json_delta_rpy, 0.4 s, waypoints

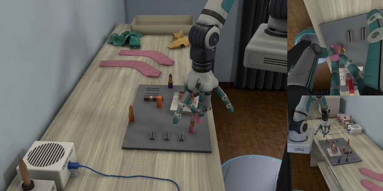R 247 439 906, 0 0 -100, 71 -71 0, 15, tips 0 -15 145, 95 -31 142, 8 12 146, -9 13 145, -97 -32 141. Camera 0 1263 1435, 42 -77 -48, -89 -46 -3

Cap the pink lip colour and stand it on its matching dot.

{"arm": {"position": {"x": 29.1, "y": -29.9, "z": 10.0}, "rotation": {"roll": -0.1, "pitch": -0.1, "yaw": 0.0}, "grip": 0.00, "thumb": {"thumb_x": 0.0, "thumb_y": 18.0, "thumb_z": -12.0}, "index": {"index_x": -5.4, "index_y": 2.0, "index_z": 2.5}, "middle": {"middle_x": -10.2, "middle_y": -14.8, "middle_z": -10.7}, "ring": {"ring_x": 9.7, "ring_y": -13.9, "ring_z": -9.8}, "little": {"little_x": 4.8, "little_y": 1.4, "little_z": 2.4}}}
